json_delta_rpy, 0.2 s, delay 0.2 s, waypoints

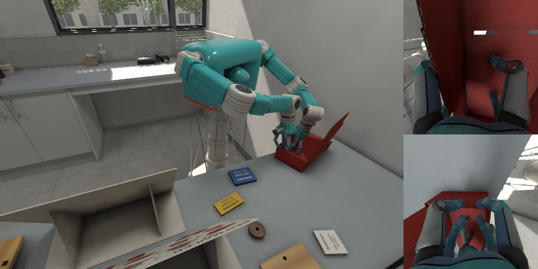R 452 -31 95, 18 0 -98, -62 78 -11, 33, tips 0 -24 122, 22 0 123, 0 23 122, -23 0 123. L 443 114 20, -17 2 -98, 74 66 -12, 83, tips 0 47 123, 49 0 123, 0 -49 123, -66 0 120. Base. Camera 687 -786 630, -61 56 -57, 68 74 0

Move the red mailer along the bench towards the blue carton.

{"right": {"position": {"x": 0.9, "y": 0.6, "z": -38.9}, "rotation": {"roll": -0.3, "pitch": 0.0, "yaw": 0.5}, "grip": 0.15, "thumb": {"thumb_x": 0.0, "thumb_y": 9.0, "thumb_z": -3.0}, "index": {"index_x": -13.0, "index_y": 0.0, "index_z": -5.0}, "middle": {"middle_x": 0.0, "middle_y": -10.8, "middle_z": -4.5}, "ring": {"ring_x": 11.4, "ring_y": 0.0, "ring_z": -4.5}}, "left": {"position": {"x": -5.9, "y": 2.1, "z": -12.2}, "rotation": {"roll": 0.9, "pitch": 2.6, "yaw": -0.4}, "grip": 0.65, "thumb": {"thumb_x": 0.0, "thumb_y": -0.2, "thumb_z": 0.7}, "index": {"index_x": -0.4, "index_y": 0.0, "index_z": 0.0}, "middle": {"middle_x": 0.0, "middle_y": -0.4, "middle_z": 0.0}, "ring": {"ring_x": 13.0, "ring_y": 0.0, "ring_z": 3.9}}, "base": {"forward": 0.2, "left": 0.0, "turn_left": 0.0}}
